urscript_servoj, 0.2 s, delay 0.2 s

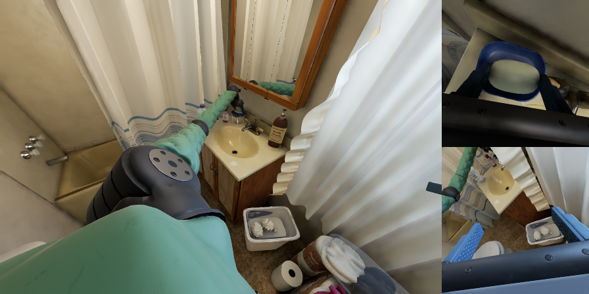R joints 43 35 -26 132 -98 78 19, 613 -52 1211, 22 82 -53, 83 -44 -33, 110. L joints 44 51 -7 45 -132 70 -17, 854 955 900, 46 11 -88, 24 -97 0, 77. Torso joints 727. Camera 102 73 1495, 41 63 -66, 84 -54 0
servoj([0.7497, 0.6149, -0.4489, 2.3003, -1.7176, 1.3612, 0.3276]) # right
rq_move(0) # right
servoj([0.7642, 0.8906, -0.1159, 0.7899, -2.3036, 1.2163, -0.2954]) # left
rq_move(76) # left
set_torso([0.727])

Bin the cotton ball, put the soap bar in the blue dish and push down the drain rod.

servoj([0.8158, 0.8718, -0.1330, 0.6837, -2.2749, 1.1865, -0.4267]) # left
rq_move(85) # left
